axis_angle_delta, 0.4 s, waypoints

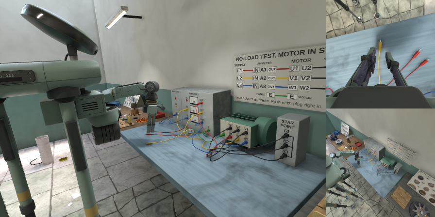R 496 119 99, -16 4 -99, 21 98 0, 26. Base. Camera 97 -759 437, 48 85 -23, 86 -51 -8

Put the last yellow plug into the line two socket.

position: -1.6 0.1 -2.2; rotation: -0.05 0.06 -1.00 5.1
base: 0.0 0.0 0.0
